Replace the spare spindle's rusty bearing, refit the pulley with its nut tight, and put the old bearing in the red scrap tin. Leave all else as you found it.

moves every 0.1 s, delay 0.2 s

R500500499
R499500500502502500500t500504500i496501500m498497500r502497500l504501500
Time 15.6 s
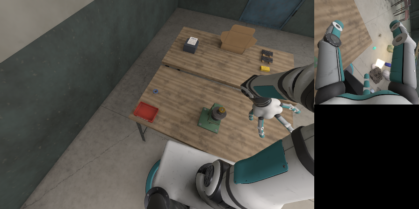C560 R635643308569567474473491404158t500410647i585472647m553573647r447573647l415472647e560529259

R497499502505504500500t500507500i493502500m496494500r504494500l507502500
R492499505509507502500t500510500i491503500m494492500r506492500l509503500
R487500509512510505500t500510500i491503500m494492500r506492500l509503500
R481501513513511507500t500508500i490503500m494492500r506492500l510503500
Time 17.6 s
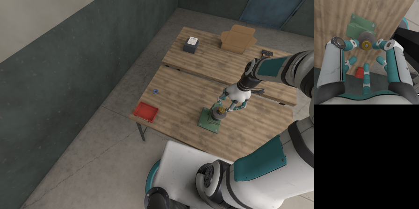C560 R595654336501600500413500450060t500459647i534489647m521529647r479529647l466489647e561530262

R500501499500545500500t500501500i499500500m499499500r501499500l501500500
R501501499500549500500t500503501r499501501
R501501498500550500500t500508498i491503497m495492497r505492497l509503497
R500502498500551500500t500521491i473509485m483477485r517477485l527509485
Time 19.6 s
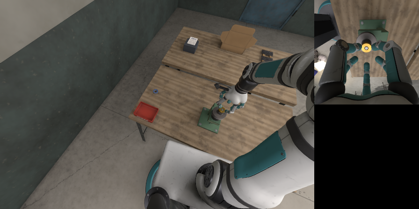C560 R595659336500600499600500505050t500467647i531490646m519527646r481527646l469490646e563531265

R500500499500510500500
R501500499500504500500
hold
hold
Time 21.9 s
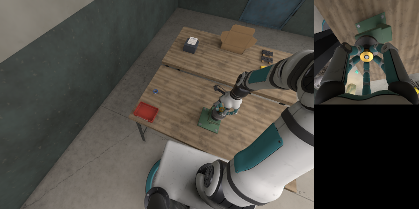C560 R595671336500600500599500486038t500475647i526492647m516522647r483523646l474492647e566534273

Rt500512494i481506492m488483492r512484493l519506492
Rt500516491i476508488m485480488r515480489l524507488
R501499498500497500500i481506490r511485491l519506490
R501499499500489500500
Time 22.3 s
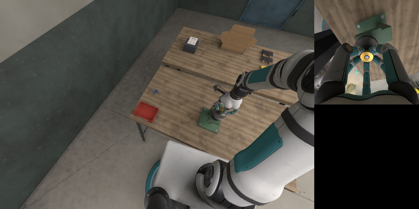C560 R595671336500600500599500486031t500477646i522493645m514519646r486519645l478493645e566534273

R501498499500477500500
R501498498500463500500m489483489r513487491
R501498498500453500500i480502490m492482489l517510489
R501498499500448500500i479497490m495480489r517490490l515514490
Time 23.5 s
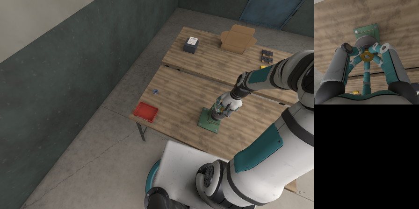C560 R595671336500600500494500600030t500478646i522492646m515518646r487519645l479494645e566534272

R499499499500448500500
R499499498500448500500
R499499498500448500500
R499499498500448500500
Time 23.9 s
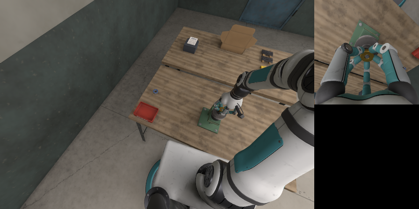C560 R595671336500600500426500567030t500478646i522492646m515518646r487519645l480494645e566534273

R499499498500448500500
R499499498500448500500
R500499497500448500500t500509496i487502494m492489494r507492495l510504495
R500499497500448500500t500501499i498500499m498498499r501499499l502501499
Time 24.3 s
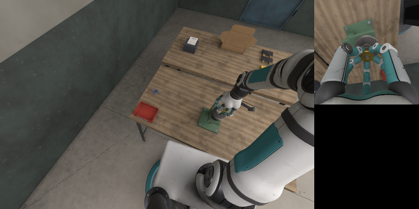C560 R595671336500600500401500487030t500478646i522492646m515518646r487519645l480494645e566534272

R500499497500453500500t500499500i501500500m501500500r500501500l499500500
R500499498500464500500m501500500
R500499498500481501500t500500499i500499500m501500500r500501500
R501500498500502501500t500500499i500499500m501501500l500501500
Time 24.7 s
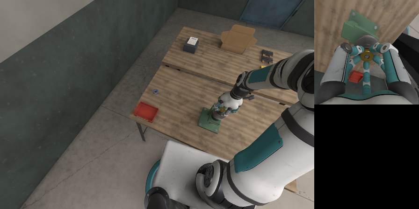C560 R595670336500600500427500432033t500476646i524493646m515520646r485520645l478492646e566533272

R501500498500521500500t500497500i503498500m503503500r498503500l497500500
R500499498500538500500t500493500i506498500m503505500r496506500l493498500
R500499499500549500500t500492500m502505500r495506500l492497500
R500499499500553500500t500496500r497504501l495498500
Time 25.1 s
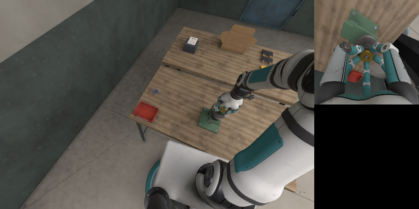C560 R595671336500600500419500441038t500474646i525491646m517521646r485522645l475493646e566534272

R500499499500554500500r499501501
R500499499500554500500t500500501l500500501
R501499499500553500500
R501499499500553500500
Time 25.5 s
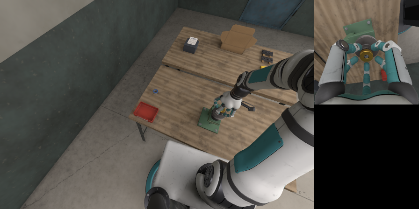C560 R594670336500600500401500515048t500468646i530490646m519525646r481526646l469490646e566533272

R500499498500554500500
R500500498500554500500
R500500499500553500500
R501499499500553500500
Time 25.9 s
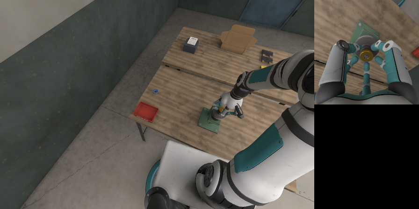C560 R594670336500600500442500581048t500468647i530490646m519525646r481526646l470491647e566533272

R501499499500553500500
R500499499500553500500
R500499499500554500500
R500499499500554500500
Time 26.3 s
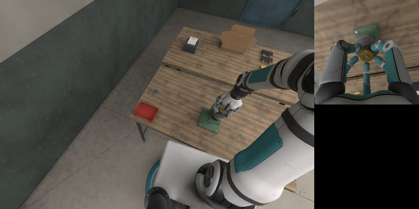C560 R595670336500600500517500599048t500468647i530490646m519525646r481526646l470491647e566533272

R501499498500553500500
R501499498500553500500
R500499499500554500500
R500500499501554500500
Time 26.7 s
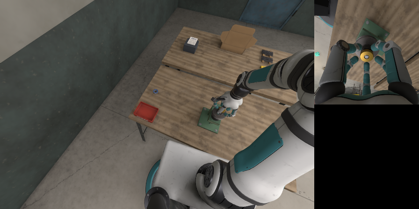C560 R595670336500600499587500549048t500468647i530490646m519525646r481526646l470491647e566533272

R500500499501553500500
R501499498500553500500
R501499499500553500500
R500499499500553500500
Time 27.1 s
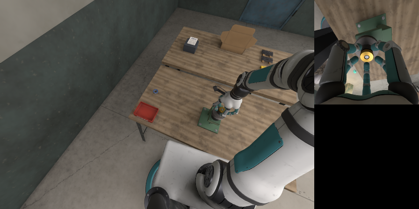C560 R594671336500600500598500481048t500468647i530490646m519525646r481526646l470491647e566533272

R500499499500554500500
R500499499500554500500
R500499498500553500500
R500499498500551500500t500502500i499500501l502500500
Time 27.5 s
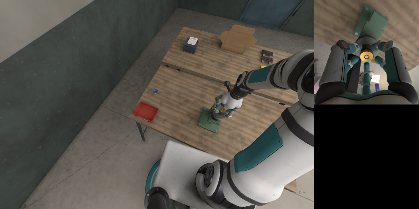C560 R595670336500600500555500416048t500468647i530490646m519525646r481526646l470491647e566534273

R501499499500541500500t500506500i496502501m497497501r503496501l506501500
R501499499500528500500t500509500i493503501m495494501r505493501l509502500
R500500499500514500500t500511500i490503500m494491500r506491500l510503500
Rt500506499i494502499m497495499r504495499l506502499
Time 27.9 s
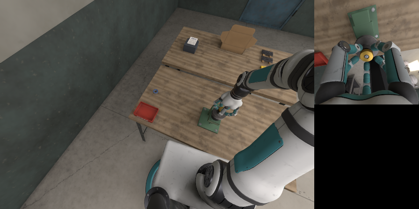C560 R595670336500600500492500400043t500471647i528491647m517524647r482525647l473491647e566534273

Rt500500499i496501499m497495499r504495499l501501499
Rt500507496i490503495m494492495r506492495l509503495
R500499498500498500500t500514494i482506491m490486491r510485491l517506491
R500499499500491500500t500518492i477507487m487482488r513482488l522507488
R500499499501480500500t500516492i479507488m488484489r512483489l521507489
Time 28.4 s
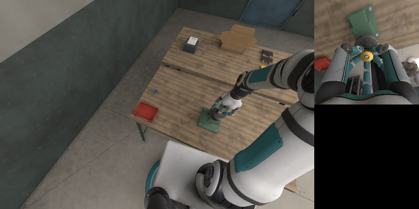C560 R594671336500600500484500401031t500476647i523493647m514519647r487519647l478492647e566534273

R500498498501465500500i479506488l520507489
R500498498500453500500t500514493i480505489m489484490r511484489l519507490
R500499498500448500500m490484490
R500499498500447500500r511484490l518507490
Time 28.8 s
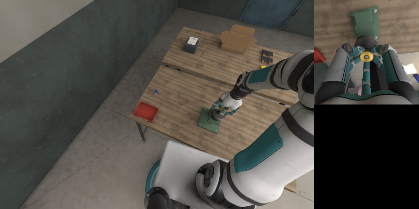C560 R594671336500600500514500401029t500478647i522494647m513519646r487518647l479492647e566533272

R500498498500447500500
R500498499500446500500
R500499499500446500500
R500499499500446500500
